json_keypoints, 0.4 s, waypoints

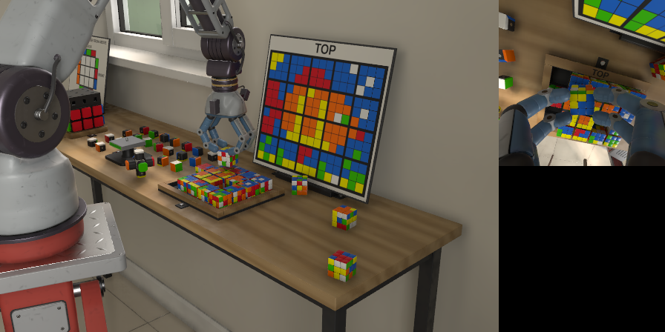R 643 -430 862, 0 0 -100, -78 -62 1, 29, tips 18 -22 130, 18 23 130, -18 22 130, -18 -22 131. Base. Camera -568 -62 1286, 89 -31 -34, -34 -94 -2
{"arm": {"points": [643.5, -429.6, 981.5, 662.1, -414.9, 861.4, 624.0, -445.3, 861.6], "thumb": [18.5, -22.0, 130.1], "index": [18.4, 22.7, 130.5], "middle": [-18.4, 22.3, 130.3], "ring": [-18.4, -22.1, 130.5]}, "base": [0.0, 0.0, 0.000]}

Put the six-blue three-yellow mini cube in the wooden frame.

{"arm": {"points": [690.2, -418.5, 978.2, 705.6, -412.6, 858.2, 674.3, -425.1, 858.3], "thumb": [18.5, -17.7, 128.7], "index": [18.4, 14.0, 127.0], "middle": [-18.4, 14.6, 127.6], "ring": [-18.4, -13.8, 126.8]}}
